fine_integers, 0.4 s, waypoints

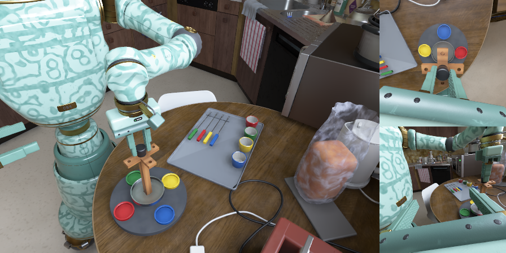R 375 -107 262, -22 97 -7, 97 22 11, 110. L 517 125 228, 1 1 -100, -2 -100 -1, 26. Base. Camera 938 8 648, -65 41 -64, 52 85 1
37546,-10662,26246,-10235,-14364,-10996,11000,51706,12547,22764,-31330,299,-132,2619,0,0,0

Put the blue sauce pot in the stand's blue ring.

37542,-10690,26245,-10232,-14364,-10999,11000,51655,12457,22787,-31329,540,-126,4118,2,-2,-1
